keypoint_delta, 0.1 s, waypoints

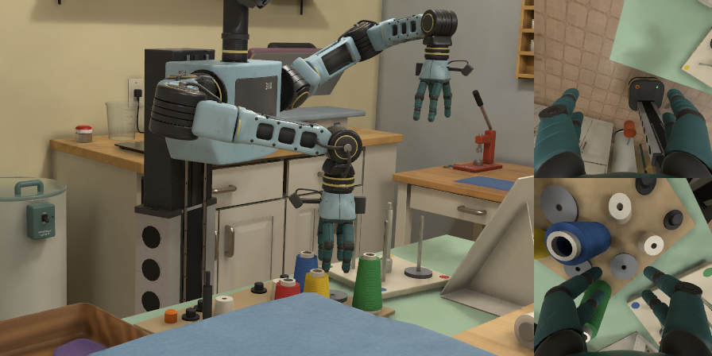R 141 438 1488, -1 100 0, -4 0 100, 53, tips 19 -35 131, 19 35 131, -19 35 131, -19 -35 131. L 417 209 2009, 0 100 0, -49 0 -87, 112, tips 19 66 131, 19 -66 131, -19 -66 131, -19 66 131. Base. Camera 524, 1 19 98, 100 -3 0

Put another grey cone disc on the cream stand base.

R497530500502500496502500504t500501500i500500500m500500500r500500500 L500500500500500501500500501 B500500500
